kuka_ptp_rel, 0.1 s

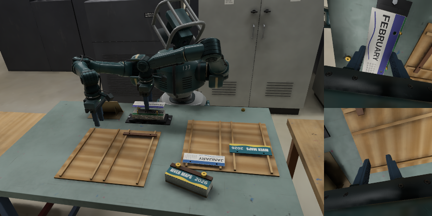R joints 121 54 -107 95 -72 96 -51, 468 -294 95, 2 0 -100, 100 2 2, 36. L joints 130 -5 -99 98 -51 74 4, 280 -113 85, -1 -1 -100, 100 0 0, 55. Torso joints 251. Base. Camera 1318 209 696, -84 -21 -51, -20 98 -7

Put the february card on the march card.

L: PTP_REL {A1 -0.30, A2 -0.05, A3 -0.24, A4 -0.43, A5 -0.20, A6 0.07, A7 -0.38}
L: GRIP(49.1)
